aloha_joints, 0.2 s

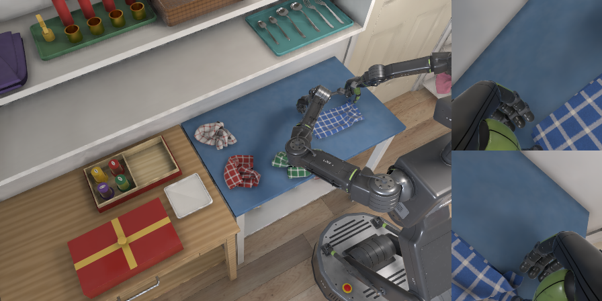R joints 102 29 -122 87 -104 50 -114, 573 -146 848, -18 0 -98, 98 1 -18, 31, tips 15 24 124, 21 69 125, 4 69 126, -12 70 121, -27 72 110. L joints 75 24 -80 79 56 -72 47, 584 79 847, -18 3 -98, -97 17 18, 30, tips 15 -24 124, 21 -69 125, 4 -69 125, -12 -70 121, -27 -72 109. Torso joints 377. Base. Camera -221 855 2206, 50 -21 -84, -44 -90 -4
[1.303, 0.423, -1.395, 1.385, 0.986, -1.250, 0.815, 0.32, 0.015, -0.024, 0.124, 0.021, -0.069, 0.125, 0.004, -0.069, 0.125, -0.012, -0.070, 0.121, -0.027, -0.072, 0.109, 1.774, 0.507, -2.134, 1.511, -1.817, 0.878, -1.988, 0.32, 0.015, 0.024, 0.124, 0.021, 0.069, 0.125, 0.004, 0.069, 0.126, -0.012, 0.070, 0.121, -0.027, 0.072, 0.110, 0.377, 0.000, 0.000, 0.000]

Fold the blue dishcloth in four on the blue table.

[1.318, 0.461, -1.379, 1.468, 0.965, -1.253, 0.829, 0.32, 0.015, -0.024, 0.125, 0.021, -0.069, 0.125, 0.004, -0.070, 0.125, -0.012, -0.070, 0.121, -0.027, -0.072, 0.109, 1.827, 0.568, -2.135, 1.610, -1.868, 0.876, -1.960, 0.32, 0.015, 0.024, 0.124, 0.021, 0.069, 0.125, 0.004, 0.069, 0.126, -0.012, 0.070, 0.121, -0.027, 0.072, 0.110, 0.377, 0.000, 0.000, 0.000]
